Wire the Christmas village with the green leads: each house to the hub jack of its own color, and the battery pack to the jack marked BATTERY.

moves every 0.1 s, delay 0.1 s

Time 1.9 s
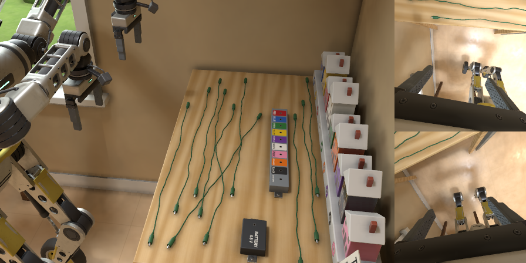C538 R424678498500600500469500405110e401633431 L446666570500600500469500405110e394618619

hold
R500500499
R501499494
R504496486499500499500
R505494476498500498500e490492484
R506491467497501497500e485488478
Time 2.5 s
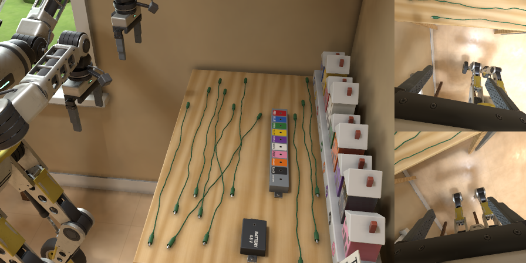C538 R425677493502600499469499405110e398632427 L446666570500600500469500405110e394618619

R505489459496501497500e481488472
R504487452496501497500e477488468
R501486446496501497500e471488465
R497485443497501497500e466490463
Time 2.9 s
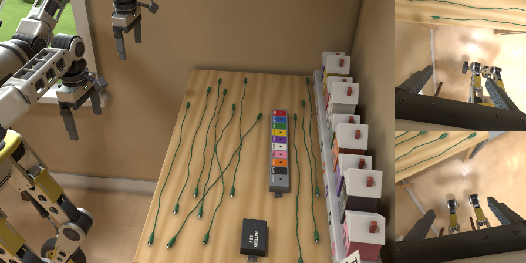C538 R426672473506600493468496406110e388627414 L446666570500600500469500405110e394618619

R492485441497501497500e461492463
R487485441497501498500e458494465
R482487444498500498500e455498467
R479489448e455502470
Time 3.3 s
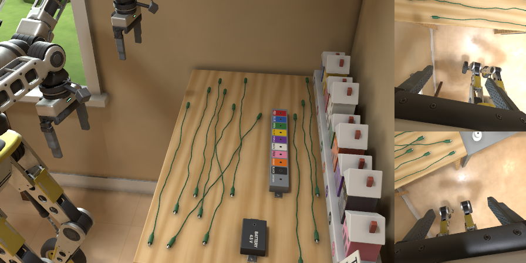C538 R422666451509599490467494406110e370625399 L446666570500600500469500405110e394618619

R477492452500500499500e455506473
R475495458501500499500e456508477
R475498465502499499500e459511481
R477500472502499499500e464512485
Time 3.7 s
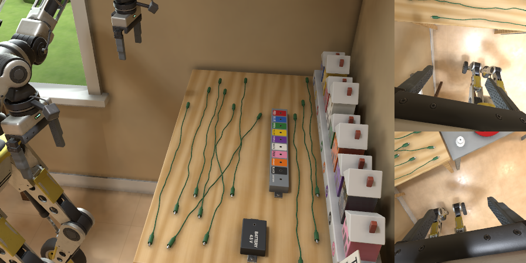C538 R411663432512599491467496406110e351628389 L446666570500600500469500405110e394618619

R480501478502499500500e470512489
R483501483502499500500e476511492
R487502488e482509494
R491502492501499500500e488506497
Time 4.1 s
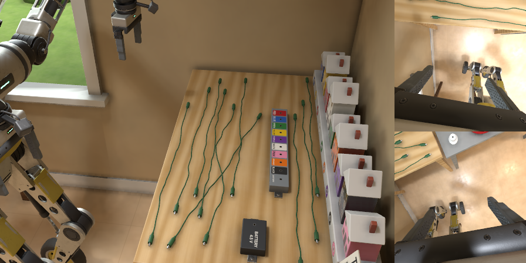C538 R402664423513599495469499405110e340633386 L446666570500600500469500405110e394618619

hold
hold
hold
R500500500
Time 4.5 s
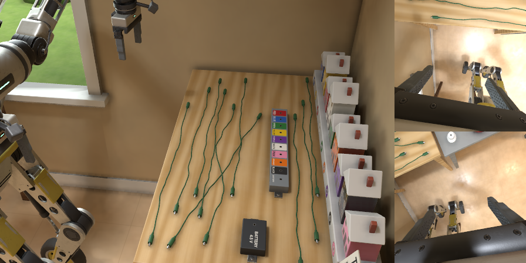C538 R401664422513599496469500405110e338634385 L446666570500600500469500405110e394618619

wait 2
L502500500500500499500
L504501501500500497500
L507502502500501494500e496499501
L511502503501501492500e494498501
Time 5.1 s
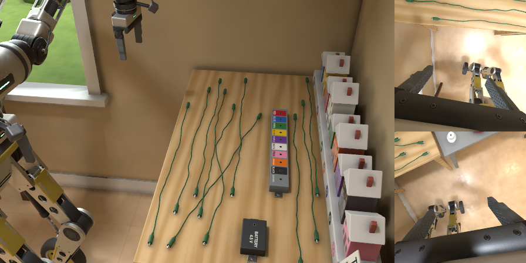C538 R401664422513599496469500405110e338634385 L448666570504600500469501405110e393618620

L514501503501502489500e493498501
L517501504501503487500e491499503
L520499505501504484500e490499503
L522498505502504482500e489500504
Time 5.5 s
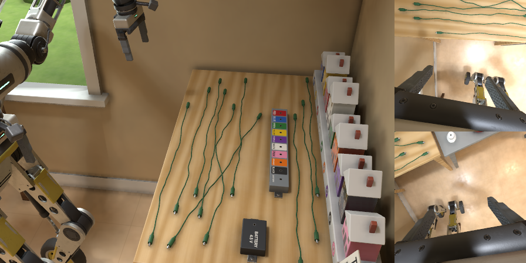C538 R401664422513599496469500405110e338634385 L454666571520598500466507406110e390617621

L523495504502506480500e487501504
L524492503502508479500e485501504
L524489502503510477500e484502505
L523486499503512475500e482503505
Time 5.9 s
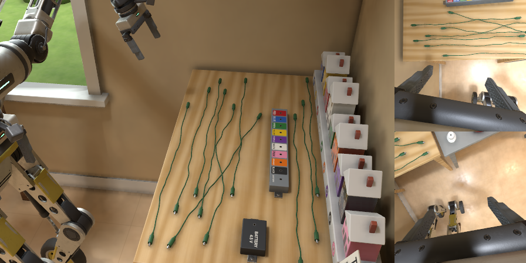C538 R401664422513599496469500405110e338634385 L464664573548588499461520410110e384618622

L520483495503515474500e481504506
L516479491504517474500e480505506
L512475486505520473500e480508507
L509471482506523471500e481513509
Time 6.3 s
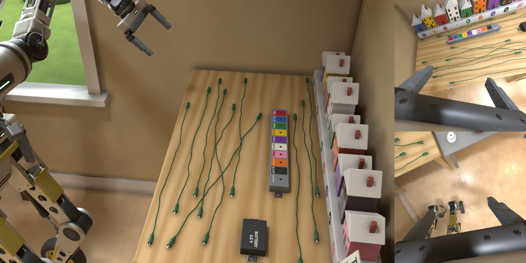C538 R401664422513599496469500405110e338634385 L472656570576564488453541421110e375620625

L506463479509526467500e484519511
L503455477513528463500e489526513
L500449476517529459500e496532514
L494447476520528455500e502535514
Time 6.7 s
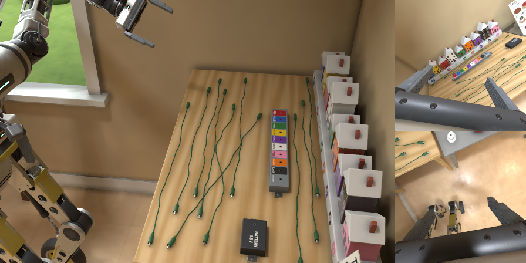C538 R401664422513599496469500405110e338634385 L474639561589525461457574449110e371630631

L486449474523526451500e508536512
L476455470525524449500
L467465466527522447500
L460475464527521445500
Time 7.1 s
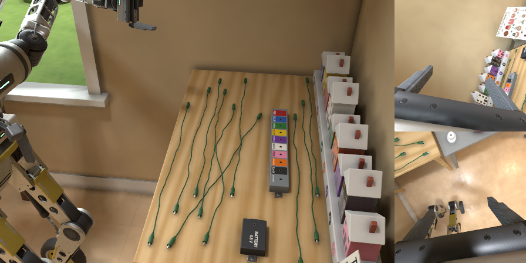C538 R401664422513599496469500405110e338634385 L466619549570483430511599487110e376645635

L454486462527520443500
L451498462526519442500
L449511464526519442500
L451523467526520442500
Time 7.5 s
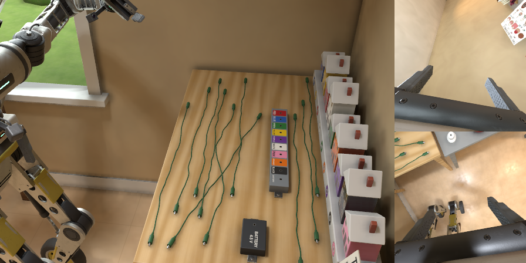C538 R401664422513599496469500405110e338634385 L443616532518475405588548504110e386654634

L455534472525521443500
L462542478524521444500
L469548486524522446500e530503489
Re500498501 L478551493524523449500e525493489
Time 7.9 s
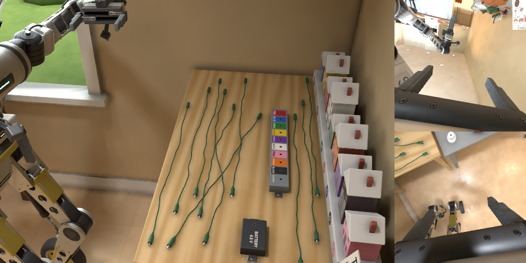C538 R401664422513599496469500405110e338634385 L426633523480511403593470477110e399656630

L487551500525523453500e522486488
L494556507528526449500e523483487
L502557515532529447500e523479486
L512544520529525458500e519481487
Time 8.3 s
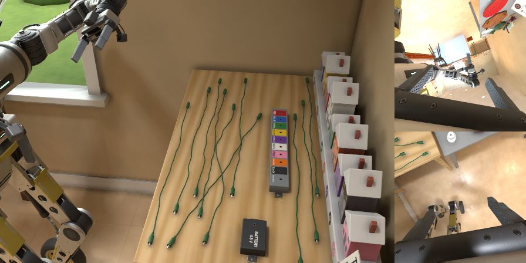C538 R401664422513599496469500405110e338634386 L423651524472553420551438441110e407650625

L516532524526521468500e513482490
L519524526525519472500e510482491
L520516527524516476500e507481491
L520510527523514479500e505484493
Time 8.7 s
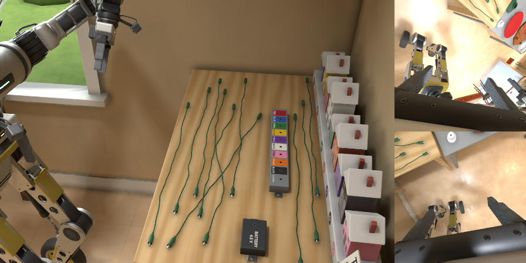C538 R401664422513599496469500405110e338634385 L431664534487587453501453412110e412643621

L520505526521512482500e504485493
L518501524519510486500e503485493
L515498521517508489500e502487494
L512497517514506491500e501489495
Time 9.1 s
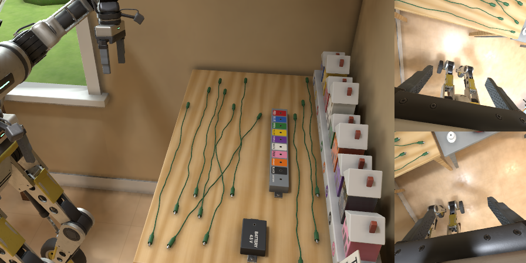C538 R401664422513599496469500405110e338634385 L440665546506599484475486404110e413637618

L509497514511505493500e500492497
L506497510508503496500
L504498505504502498500
L502499502
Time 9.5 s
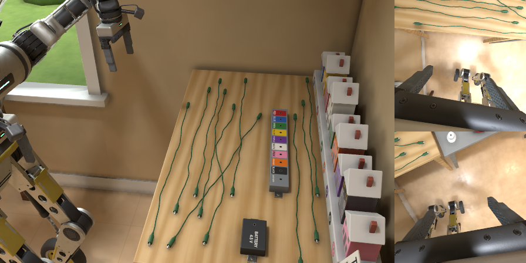C538 R401664422513599496469500405110e338634385 L442664550512599495469499405110e413634617

L500500501500500499500
hold
hold
hold
